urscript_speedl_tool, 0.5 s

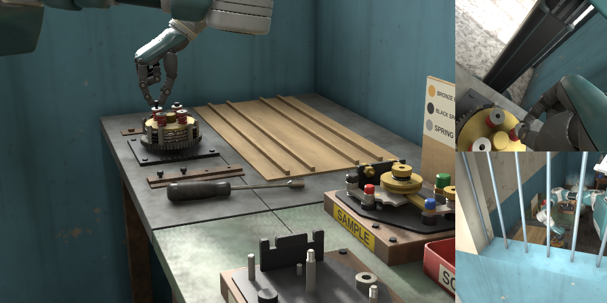R -152 312 1237, -5 100 -1, -95 -5 -30, 0, tips 16 38 124, 16 58 125, 7 45 63, -10 43 55, -22 42 50. Base. Camera 411, -1 33 94, 100 3 0

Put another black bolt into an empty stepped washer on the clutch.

speedl(in_tool([-0.004, 0.001, -0.001, 0.00, 0.00, 0.00]), a=5)
rq_move(255)
set_thumb([-0.002, 0.000, 0.000])
set_index([0.000, 0.000, 0.000])
set_middle([0.000, 0.000, 0.000])
set_ring([0.000, 0.000, 0.000])
set_little([0.000, 0.000, 0.000])
set_base([0.000, 0.000, 0.000])
